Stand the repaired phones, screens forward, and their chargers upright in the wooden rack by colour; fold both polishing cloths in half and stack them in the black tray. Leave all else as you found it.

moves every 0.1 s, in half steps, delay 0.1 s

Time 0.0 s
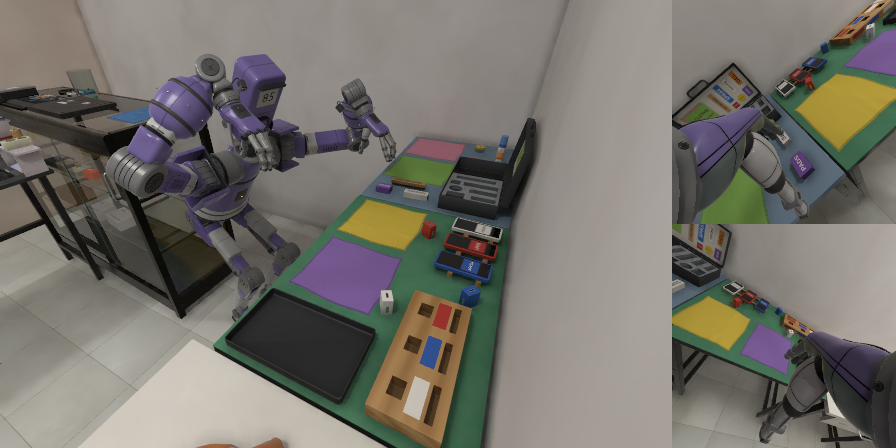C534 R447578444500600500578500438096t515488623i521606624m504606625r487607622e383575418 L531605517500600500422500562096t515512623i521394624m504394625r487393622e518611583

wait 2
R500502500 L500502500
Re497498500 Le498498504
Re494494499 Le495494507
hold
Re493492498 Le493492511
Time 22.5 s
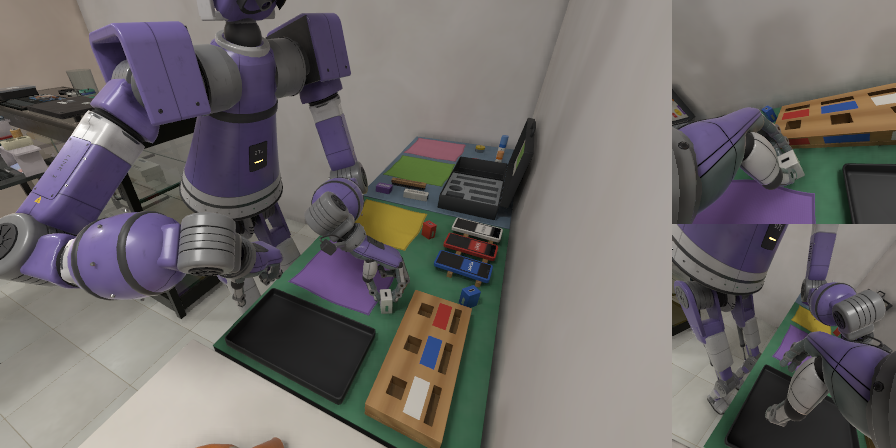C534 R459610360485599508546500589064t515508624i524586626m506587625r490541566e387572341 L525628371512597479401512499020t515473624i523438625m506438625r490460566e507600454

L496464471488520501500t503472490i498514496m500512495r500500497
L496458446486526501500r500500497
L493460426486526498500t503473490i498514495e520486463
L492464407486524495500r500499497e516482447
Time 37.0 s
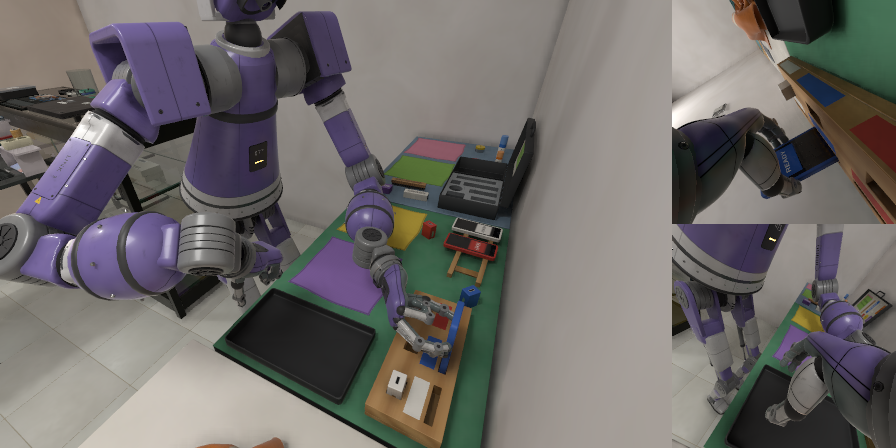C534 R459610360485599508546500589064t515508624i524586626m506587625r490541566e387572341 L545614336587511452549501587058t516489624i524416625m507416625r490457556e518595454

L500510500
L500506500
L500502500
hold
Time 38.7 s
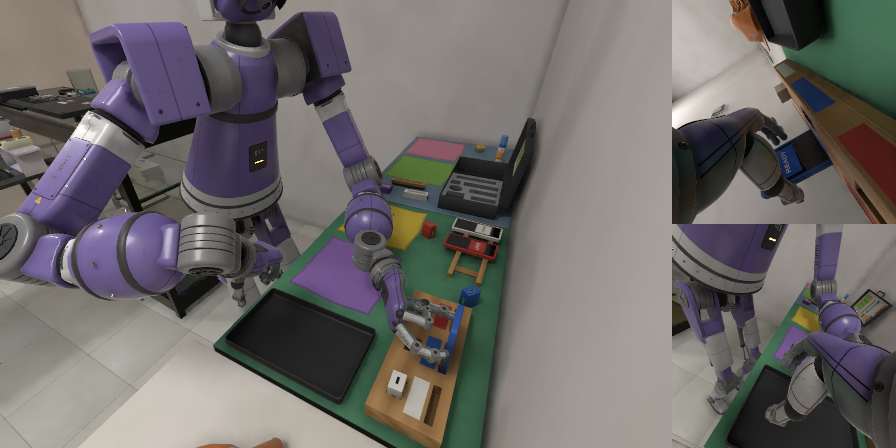C534 R459610360485599508546500589064t515508624i524586626m506587625r490541566e387572341 L545615336587511452549501587076t515499625i524408625m507407626r490458560e517596454

L491498504i500501500
L482494513501502502500t500501500i500499500m499499500
L487492529504502505500t500501500r500500501
L497494547507504510500
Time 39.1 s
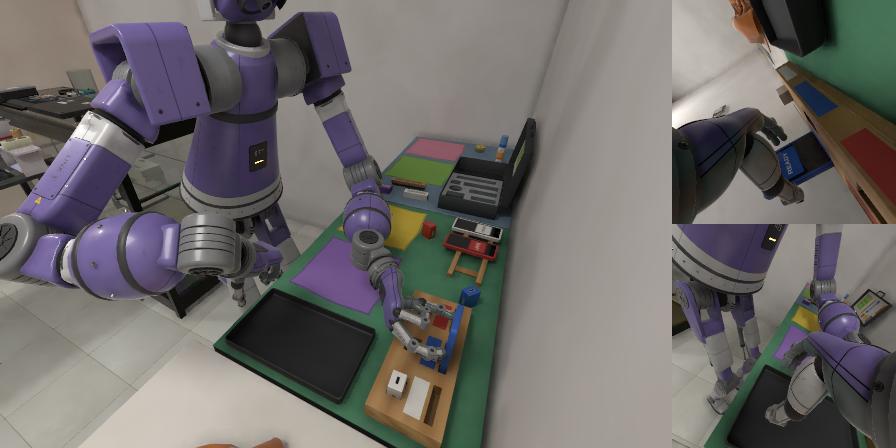C534 R459610360485599508546500589064t515508624i524586626m506587625r490541566e387572341 L543615337587512451549501587074t515498625i524409625m507409626r490459565e517596455

L516498570511504519500
L532500585517504527500
L544502594521504532500
L549504595522502534500
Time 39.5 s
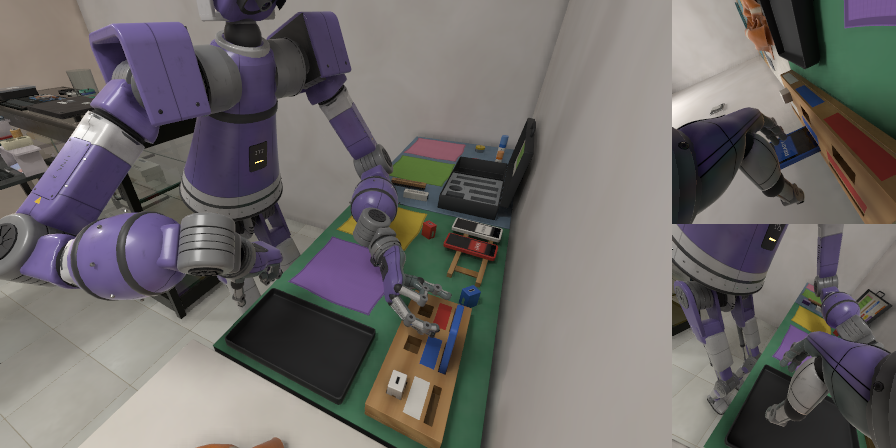C534 R459610360485599508546499589064t515508624i524586626m506587625r490541566e387572341 L545615351583527451551500586076t515499625i523408625m506407626r490459566e527591469

L554504594523500535500
L559502595524500537500e578396570
L559504591523502538500
L560504590524502540500
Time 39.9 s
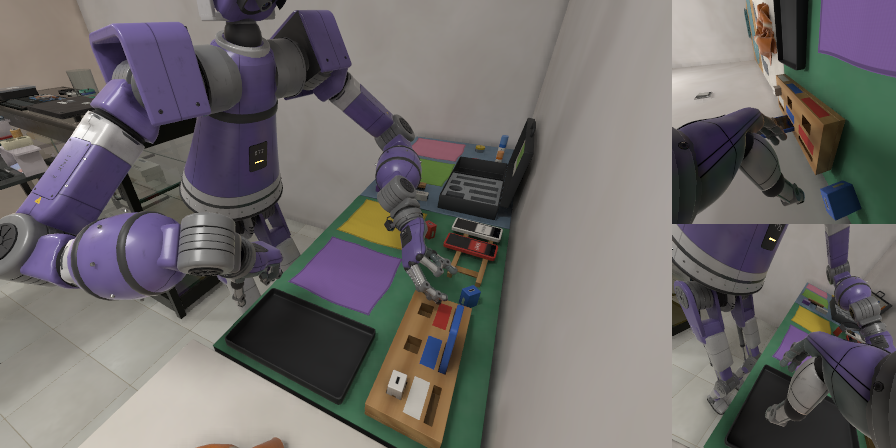C534 R459610360485599508546499589064t515508624i524586626m506587625r490541566e387572341 L555617371572553456553499585076t515499625i523408625m506407626r490459566e543574484

L558504584524500537500
L556504573522498534500
L550504562520500530500
L545502552516500525500e525416497
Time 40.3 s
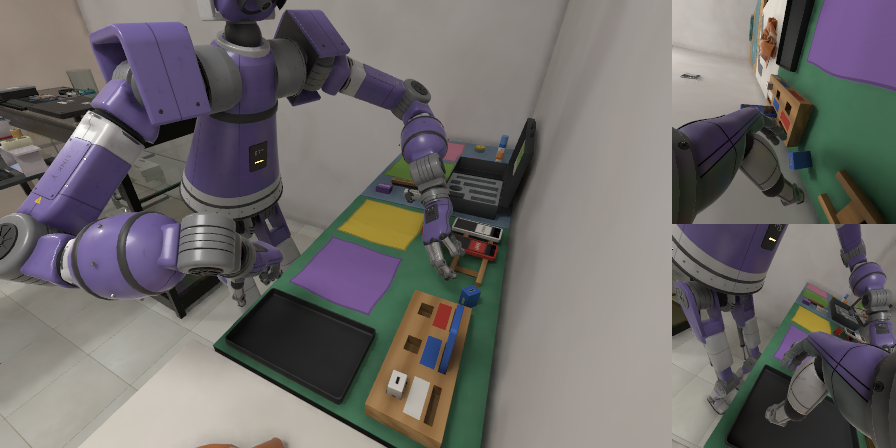C534 R459610360485599508546500589064t515508624i524586626m506587625r490541566e387572341 L566619389555576466553499584076t515499625i523408625m506407626r490459566e553552493

L543500546514498522500
L541502542512496521500
L544506547516498525500e499494508
L557508562522498534500e496514508
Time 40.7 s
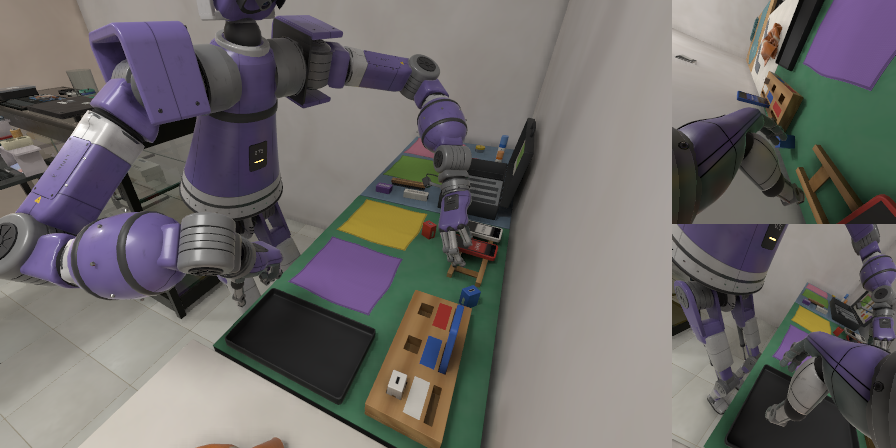C534 R459610360485599508546500589064t515508624i524586626m506587625r490541566e387572341 L574620400542587475553499585076t515499625i523408625m506407626r490459566e556539493

L563508570524498540500e500516493
L564508565522498541500e506514474
L556510551519498536500e511514457
L543516538517496530500
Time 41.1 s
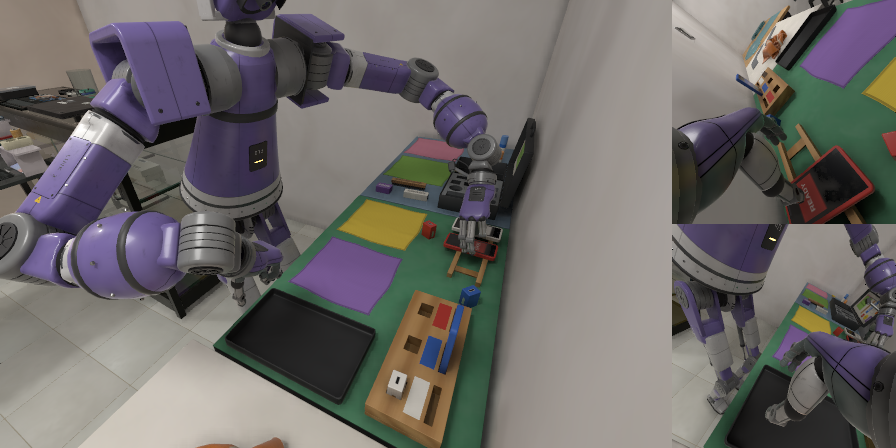C534 R459609360485599508546500589064t515508624i524586626m506587625r490541566e387572341 L585622414518598490552499585076t515499625i523408625m506407626r490459566e556541492

L528510522511496519500
L513506511507498510500
L504502502504498502500
hold
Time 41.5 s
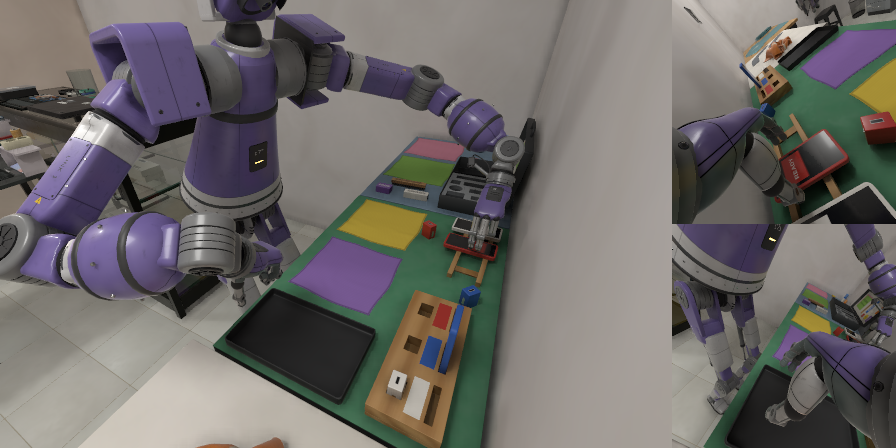C534 R459610360485599508546500589064t515508624i524586626m506587625r490541566e387572341 L591624420502600498551501586076t515499625i523408625m506407626r490459566e558544485

hold
L500510500
L500522500
L500528500
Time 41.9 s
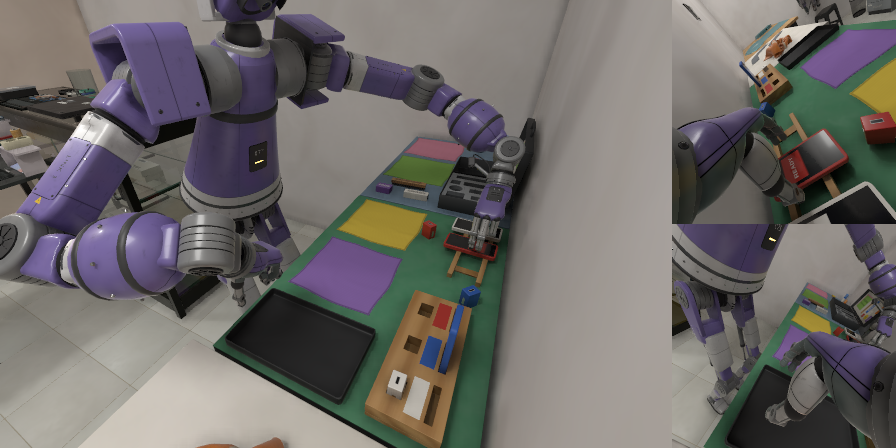C534 R459610360485599508546500589064t515508624i524586626m506587625r490541566e387572341 L591625420503600499550500587076t515499625i523408625m506407626r490459566e558545484

L500526500
L500520500
L500518500
L500516500
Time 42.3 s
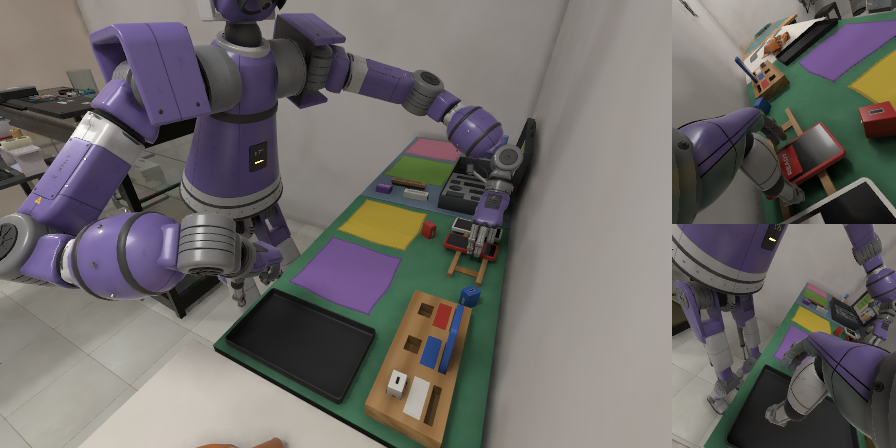C534 R459610360485599508546500589064t515508624i524586626m506587625r490541566e387572341 L591630420503600499550500587076t515499625i523408625m506407626r490459566e557548482

L500512500t500498500i500503500m500502500
L500506500t500496500i500505500m500505500
Li500505500
Lt500496500i500505500m500505500
